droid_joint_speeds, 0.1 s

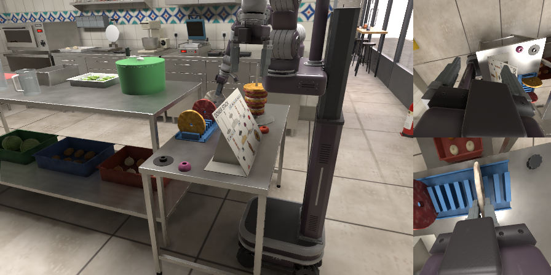R joints 26 52 29 79 -113 -9 87, 501 -367 847, 31 1 -95, 2 -100 0, 14. L joints 77 6 -10 133 0 45 -9, 126 477 1169, 2 10 -99, 93 -36 -1, 94. Torso joints 791. Base. Camera -49 1300 1328, 33 -85 -41, -94 -35 -3

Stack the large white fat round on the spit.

[0.00, 0.00, 0.00, 0.00, 0.00, 0.00, 0.00, 0.99, 0.00, 0.00, 0.00, 0.00, 0.00, 0.00, 0.00, 0.00, 0.000, 0.000, 0.000, 0.00]
